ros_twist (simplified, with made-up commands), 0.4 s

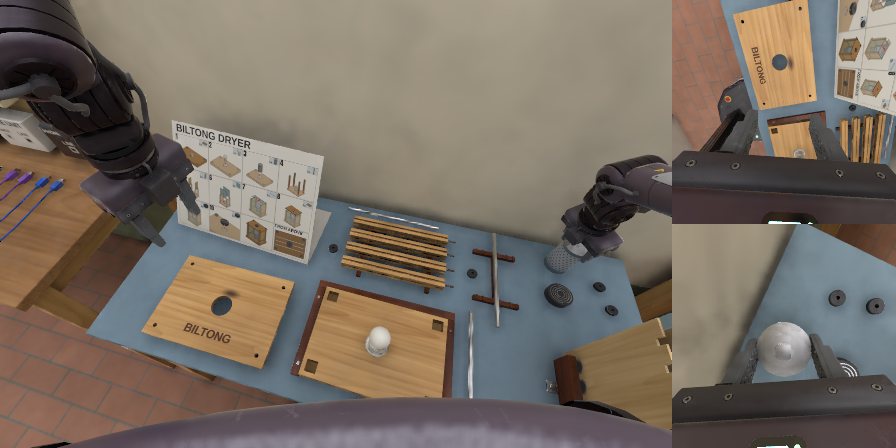R 483 -634 93, 7 -34 -94, -98 -19 0, 57. L 415 219 373, -1 0 -100, 82 -57 -1, 59. Base. Head -4 54. Camera 128 -6 743, 58 -4 -81, -7 -100 0

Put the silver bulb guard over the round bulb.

right_twist: {linear: {x: 0.003, y: 0.036, z: 0.087}, angular: {x: 0.06, y: -0.02, z: -0.02}}
right_gripper: {position: 0.051}
left_twist: {linear: {x: 0.000, y: 0.000, z: 0.000}, angular: {x: 0.00, y: 0.00, z: 0.00}}
left_gripper: {position: 0.059}
cmd_vel: {linear: {x: 0.000, y: 0.000}, angular: {z: 0.000}}
head: {pan: 0.00, tilt: 0.00}
